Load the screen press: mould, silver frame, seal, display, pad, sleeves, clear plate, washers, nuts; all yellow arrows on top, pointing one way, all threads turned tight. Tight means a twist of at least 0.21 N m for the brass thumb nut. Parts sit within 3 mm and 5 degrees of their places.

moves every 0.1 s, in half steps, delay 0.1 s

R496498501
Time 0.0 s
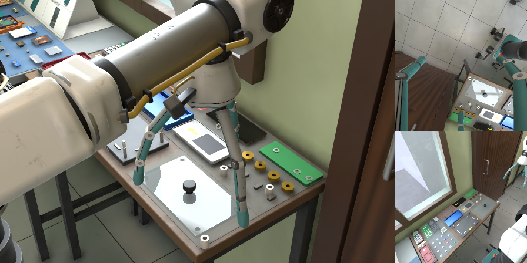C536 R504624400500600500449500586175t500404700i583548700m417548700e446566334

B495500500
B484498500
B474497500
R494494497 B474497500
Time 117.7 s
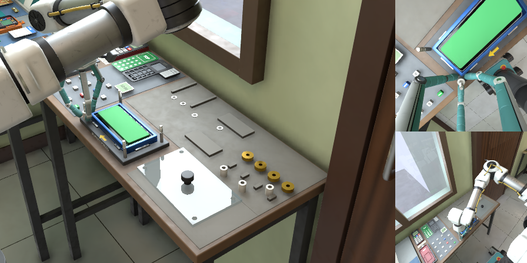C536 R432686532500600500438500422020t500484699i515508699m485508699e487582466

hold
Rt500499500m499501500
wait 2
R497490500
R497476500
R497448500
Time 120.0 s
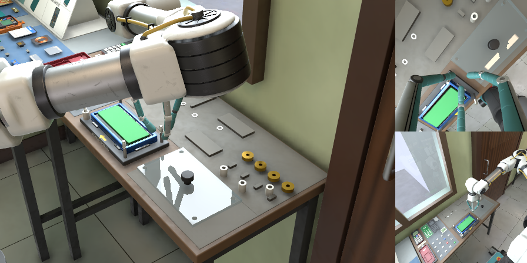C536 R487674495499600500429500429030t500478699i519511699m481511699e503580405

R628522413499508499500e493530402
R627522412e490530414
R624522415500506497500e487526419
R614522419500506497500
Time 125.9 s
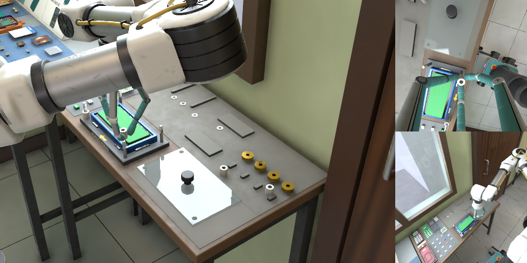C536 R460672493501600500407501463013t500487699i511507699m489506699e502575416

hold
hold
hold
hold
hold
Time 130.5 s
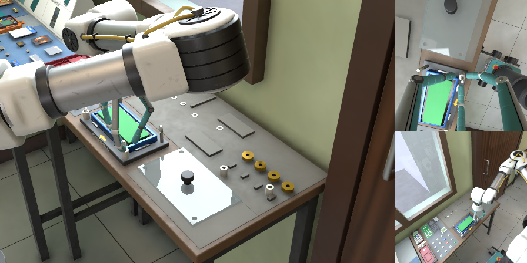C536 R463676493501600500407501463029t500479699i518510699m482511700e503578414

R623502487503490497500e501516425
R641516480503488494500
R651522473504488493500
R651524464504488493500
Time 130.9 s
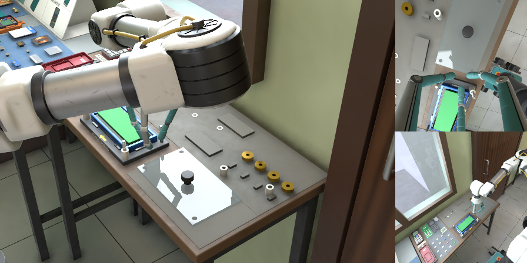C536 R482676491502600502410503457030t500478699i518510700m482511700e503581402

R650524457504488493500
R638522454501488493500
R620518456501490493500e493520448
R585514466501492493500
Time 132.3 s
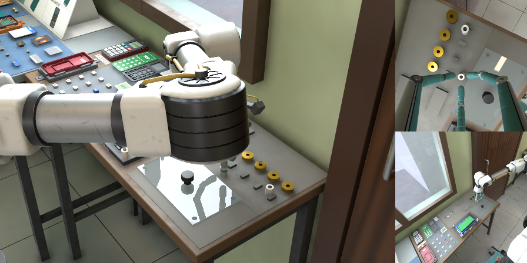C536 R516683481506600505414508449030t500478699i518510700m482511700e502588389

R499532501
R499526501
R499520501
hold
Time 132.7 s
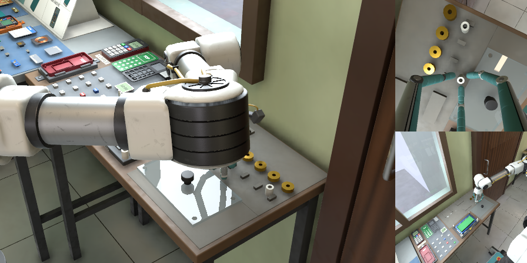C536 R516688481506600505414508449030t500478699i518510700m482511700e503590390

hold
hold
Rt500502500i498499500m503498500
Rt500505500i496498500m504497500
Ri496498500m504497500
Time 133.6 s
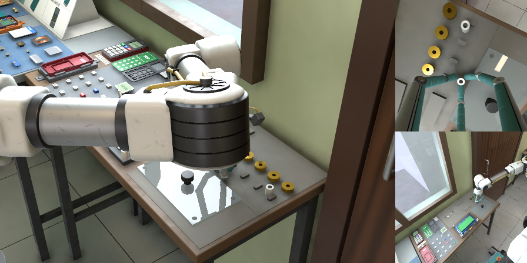C536 R516688481506600505414508449014t500486700i512507700m489507700e503591390

Rt500502500i497499499m503498499
Rt500504498i494497497m505496497
hold
Rm505497498
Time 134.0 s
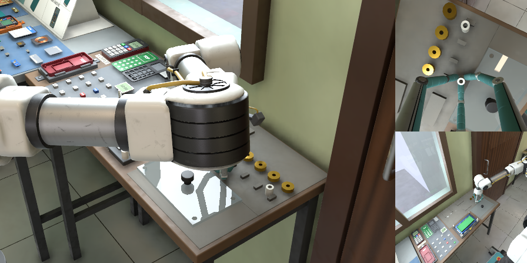C536 R516688481506600505414508449012t500487699i511507699m489505699e503591390

Rm505498498
hold
hold
R497490503
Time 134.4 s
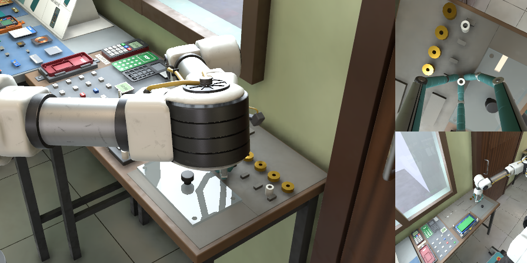C536 R516688481506600505414508449012t500487699i511507699m489506699e503591390

R493480507
R477458523500492500500
R455440543500484500500e501470530
R427436574499472499500m506499498e504458561
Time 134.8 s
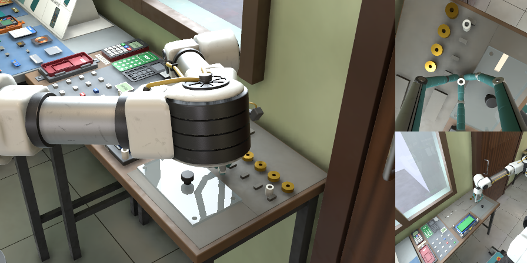C536 R514683484506600505416508446012t500487699i512507699m489506699e503588391

R400444601497462500500e509464590
R380456621497454500500e507466617
R369470629499450501500e503476633
R366474632501448501500e496482637
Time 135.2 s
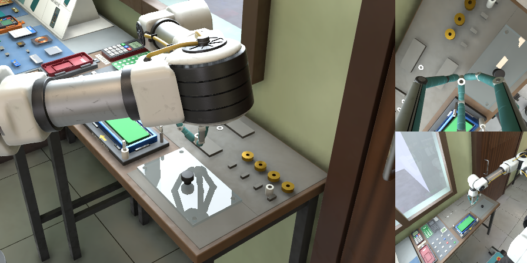C536 R497676501505600505431507428013t500488699i512507699m490507699e504582409

R365476633501446501500e488484643
R363478635501446501500
R365480636501448501500
R365480633501448501500e459496649
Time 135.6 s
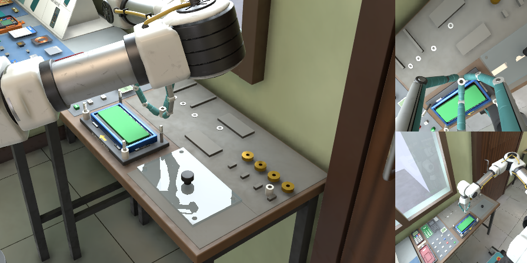C536 R476673523503600507455507411013t500488699i512507699m490507699e501580433

R369480629501450501500
R382484613503454500500
R401492594503462500500
R434502564503474500500
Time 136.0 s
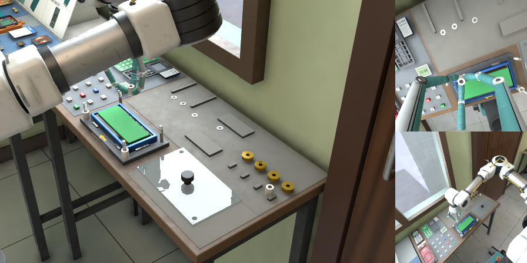C536 R456670542501600507479507403013t500488699i512507699m490507699e493580455

R461510537
R482510516m505497499
R492508506
hold
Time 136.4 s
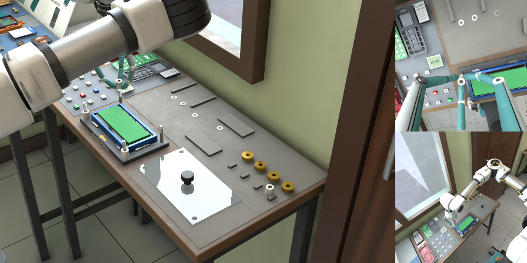C536 R452672547500600508485508401013t500488699i512507699m490506700e491582460

hold
hold
R499502501
R499504501
R497508503
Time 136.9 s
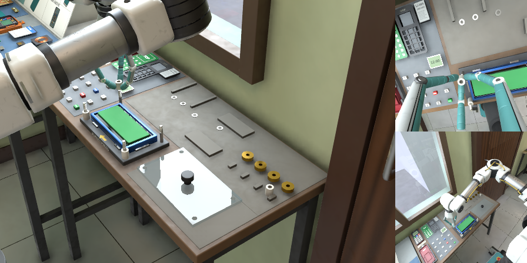C536 R452673547500600508485508401013t500488699i512507699m490506700e491582460

R496508501
R497508500
R497508500
R497506500499498499500
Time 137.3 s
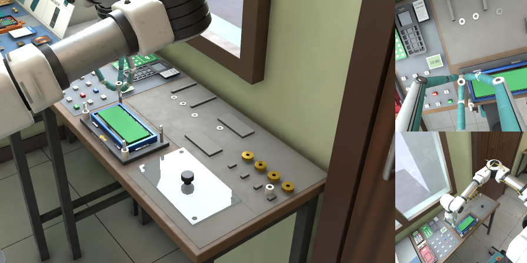C536 R451674547500600508485508401012t500488699i512507699m490506700e491583460

hold
hold
R497500500500500500500
hold
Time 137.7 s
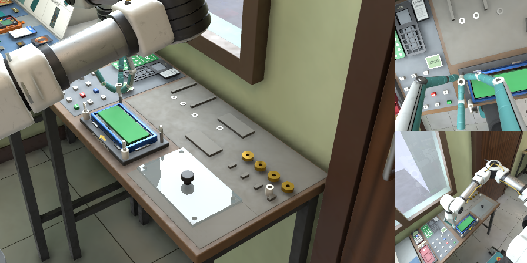C536 R451675547501600508486508401012t500488699i512507699m490506700e491584461

hold
R499516501e499506504
R499534501e500514506
R499546501
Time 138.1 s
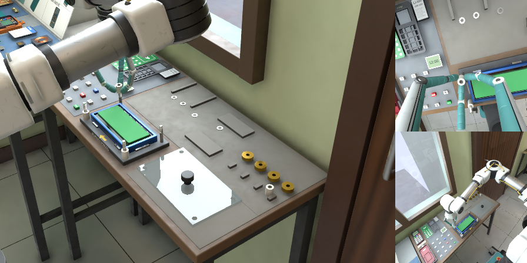C536 R451676547500600508486508401012t500488699i512507699m490506700e491584461

R497548500
R497540500
R497534500t500501500i496497499m505499498
R497520500t500498501i502501501m499501500
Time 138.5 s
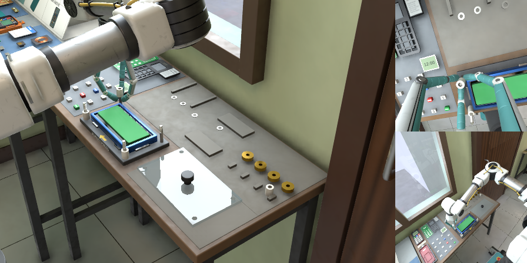C536 R452683547500600508486508401006t500490698i509505698m492505699e491588462

Rt500497501i503502501m496502501
Rt500497500i504503501m495502501
Rt500495500i505503501m493503501
Rt500495500m494503500
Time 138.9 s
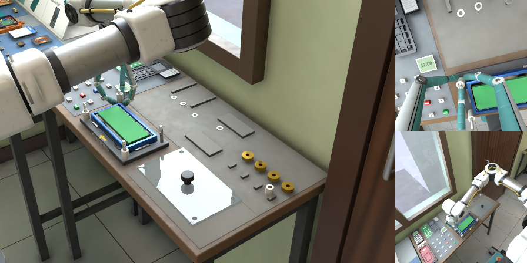C536 R452685547500600508486508401015t500487699i512507699m489507699e491589462

Rt500496501i503502500
hold
hold
Rt500499500
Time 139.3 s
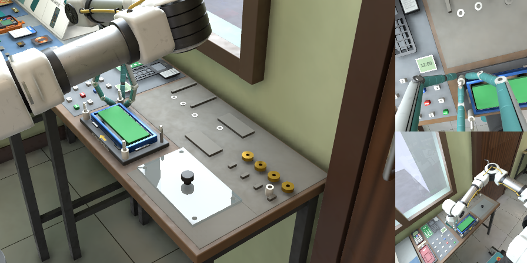C536 R452685547500600508486508401025t500481700i516510699m484509699e491589462

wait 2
R499490501
R503476497500502500500
R516452484500510500500
R534432466499522501500t500498500i502501500m498501500
R561434442499536501500e528458426
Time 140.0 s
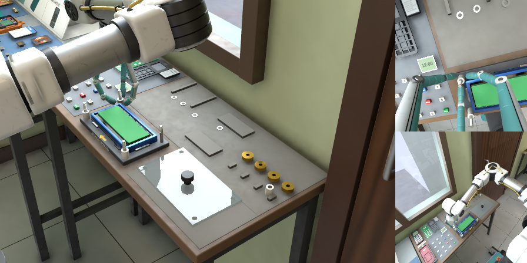C536 R453681546501600508483508402025t500481700i516510699m483509699e493586459

R585450421497550503500e536466404
R603476405497560506500e542478384
R611494396497564506500e541494380
R614506394496566504500e536502378
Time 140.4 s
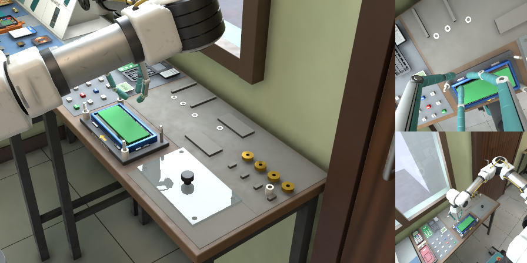C536 R467674533500600507457507410029t500479700i518511699m482510699e499581441

R616508392496568504500e529506380
R616510392496568501500e522504381
R616510392497568503500e515504383
R616510392496568501500
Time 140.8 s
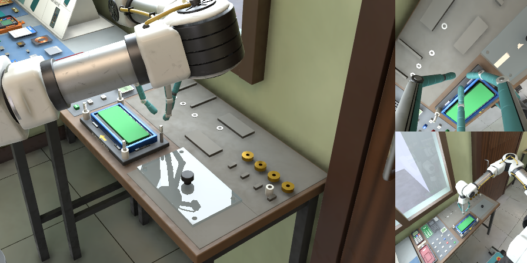C536 R486676516500600505427504432029t500479700i518511699m482510699e503581422

R616510392497568503500
R616512392496568501500
R616510392496568501500e497514401
R614510391496568501500e493512408
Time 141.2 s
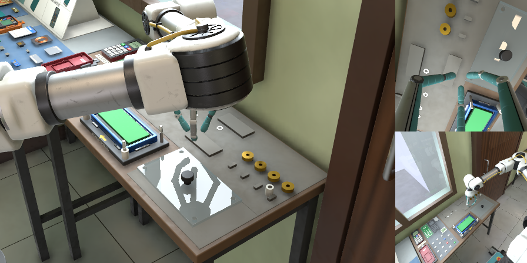C536 R505678498500600504407502464029t500479700i518511699m482510699e504584404

R616510392496568501500e490512414
R616510392496566501500e490518425
R614510394496566501500e488516432
R604510401496562499500
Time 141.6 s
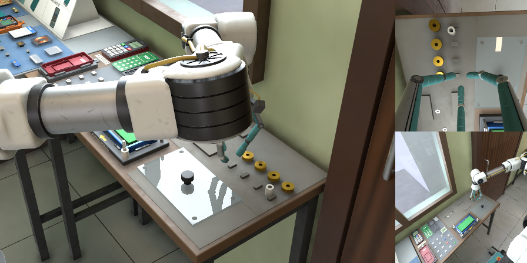C536 R524679481500600502400500501029t500479700i518511699m482510699e502586391

R593508412496554499500
R566504436497540497500
R541502459499526499500
R520500480
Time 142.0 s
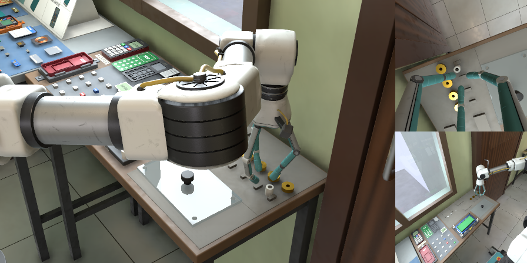C536 R539681467500600500404500529029t500479700i518511699m482510699e501588385

hold
hold
hold
hold
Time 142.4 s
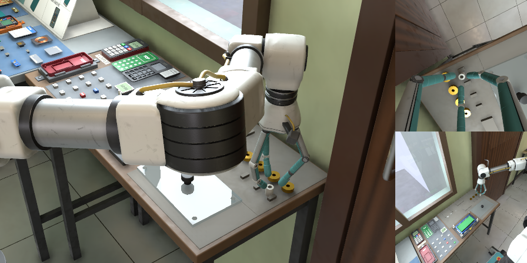C536 R540681466500600500406500533029t500479700i518511699m482510699e501588384

hold
R496496501
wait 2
R496504501
R494514500
R494522500
R496524499
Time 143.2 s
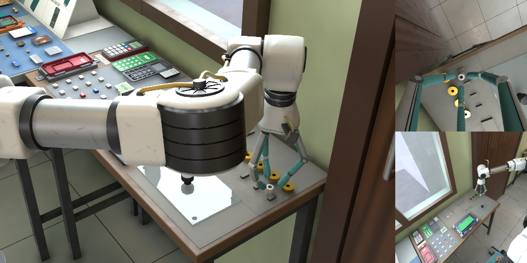C536 R540683466500600500406500533029t500479700i518511699m482510699e501589384

R497522500
R497516500
R497510500
Re501498504
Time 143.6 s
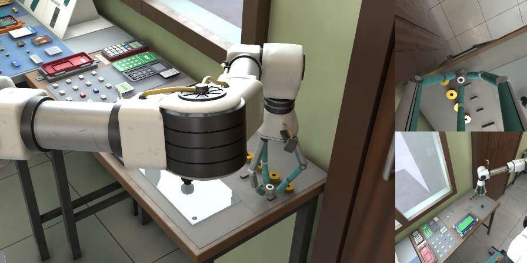C536 R540687465500600500406500533029t500479700i518511699m482510699e501590385

hold
Rt500503500i498499500m502499500
Rt500505500i496498500m504498500
Rt500505500
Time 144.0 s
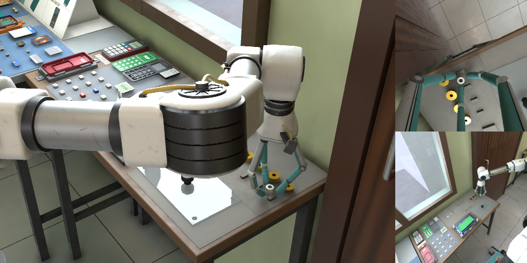C536 R540687465500600500406500533025t500482700i516510699m483510699e501589385

Rt500505500i496498500m504498500
Rt500505500i496497500m504498500
Rt500505500i496497500m504498500
Rt500505500i496497500m504497500
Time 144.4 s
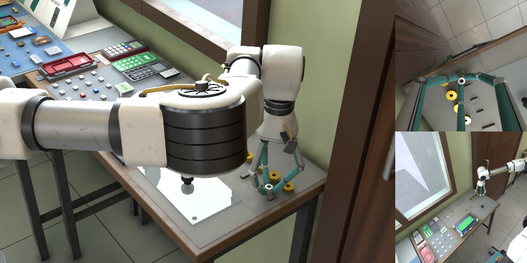C536 R540687465500600500406500533014t500487700i512507700m488507700e501589385

Rt500502499i498499499m502499499
Rt500504498i494497498m505497498
hold
hold
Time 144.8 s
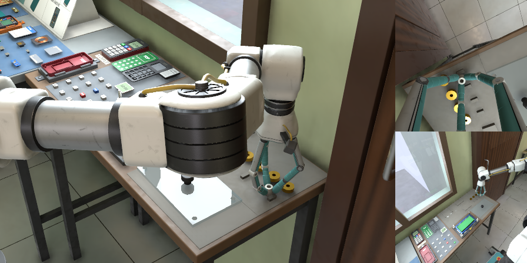C536 R540687465500600500406500533013t500489699i512507700m488507699e501589385

Ri495496498m505497498
hold
hold
R496488501
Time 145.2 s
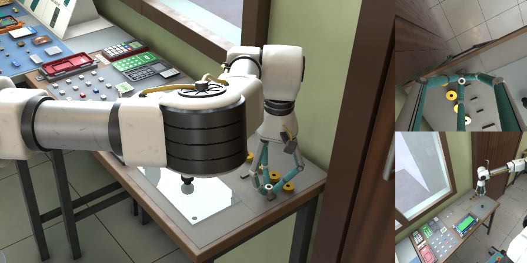C536 R540687465500600500406500533013t500488699i512507700m489507699e501589385

R489478506
R470458521500498500500
R445442538500496500500
R410434565500492500500
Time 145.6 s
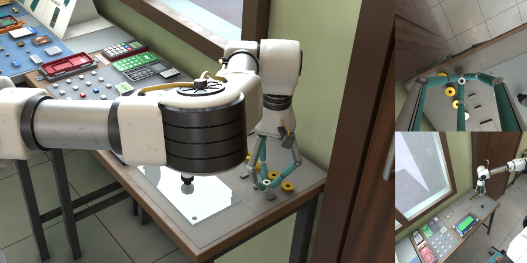C536 R537682468500600500405500532013t500488699i512507700m489507699e501587385

R381434585500488500500e504460544
R360440598499486501500e506458562
R352440604499486501500e506456576
R348444605499486501500e503456582
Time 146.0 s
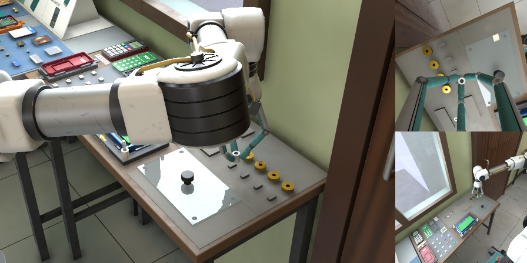C536 R517672482500600500403500526013t500488699i512507700m489507699e502581394

R346444607500486500500e500456593
R349458604500488500500e497460599
R356472599500488500500e495468607
R377500584501490501500e497488593
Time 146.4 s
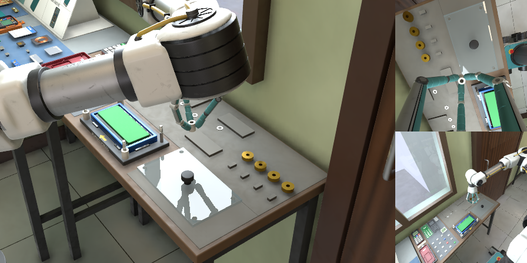C536 R493665499501600500402501519013t500488699i512507700m489507699e501573410

R405524564501492501500e497500579
R441534540501494501500e502512549
R468528521e503514525
R486516509i494497497m505498498
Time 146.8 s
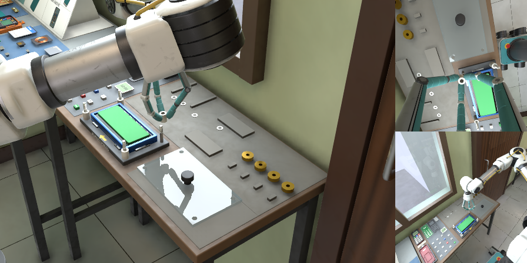C536 R481669508501600500401501515013t500488699i512507700m489507699e501573421

hold
hold
hold
hold
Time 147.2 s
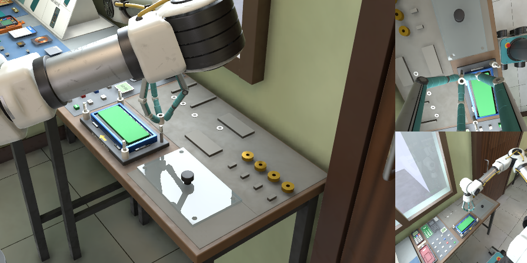C536 R481670508501600500401500514012t500489699i512507699m489507699e501574422

R497502500
R499508499
R499510499
R497510500
R497510500
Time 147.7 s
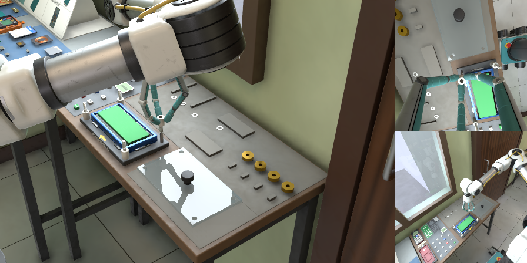C536 R481672508501600500401500514012t500489699i512507699m489507699e501575421

R497508500
R497506500
hold
hold
